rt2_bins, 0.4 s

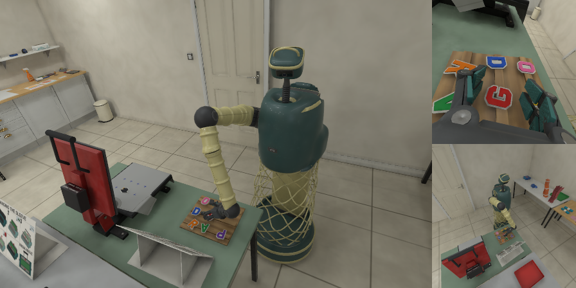R 631 -176 65, -6 -79 -61, -100 8 -1, 78. Base. Camera 1268 528 1149, -61 -57 -55, -62 78 -11

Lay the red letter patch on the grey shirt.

0 128 128 114 128 128 128 78 128 128 128
